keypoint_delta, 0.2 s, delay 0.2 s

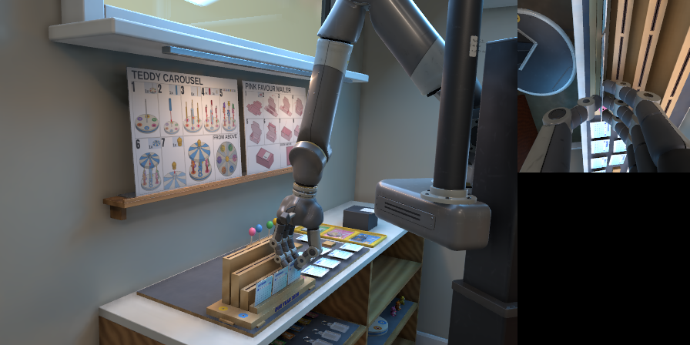R 101 380 1075, -9 99 11, -83 -14 55, 0, tips 0 -14 175, 30 6 178, 0 6 178, -30 6 178. Base. Camera 478, 0 14 99, 100 -3 0

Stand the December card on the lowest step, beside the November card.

R504501506496501491489499496t500506498i500496499m500497499r500496498 B500500500
